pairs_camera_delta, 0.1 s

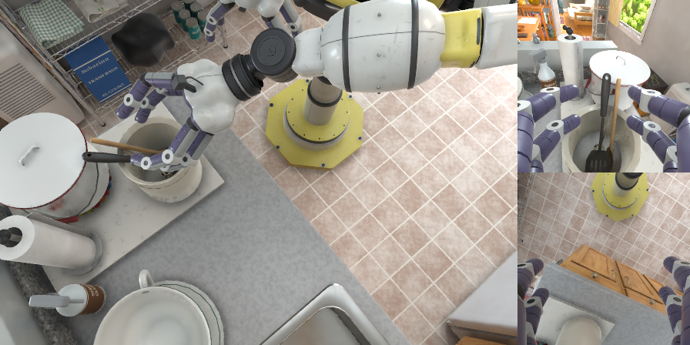R -11 -346 933, 1 32 95, 92 38 -14, 202, tips 29 -117 235, 29 116 235, -29 116 235, -29 -116 235. L -252 -79 766, -85 40 33, -35 -91 21, 83, tips 29 53 234, 29 -55 234, -29 -55 234, -29 55 234. Camera 999, 0 -32 -95

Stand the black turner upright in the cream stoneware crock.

R: position x=+0 y=+0 z=+0 rotation rx=+0.1 ry=-0.1 rz=+0.1 | L: position x=+27 y=-19 z=-4 rotation rx=+0.5 ry=+0.9 rz=+0.0 grip=+2 thumb thumb_x=+0 thumb_y=+2 thumb_z=+0 index index_x=+0 index_y=+1 index_z=+0 middle middle_x=+0 middle_y=+1 middle_z=+0 ring ring_x=+0 ring_y=-1 ring_z=+0
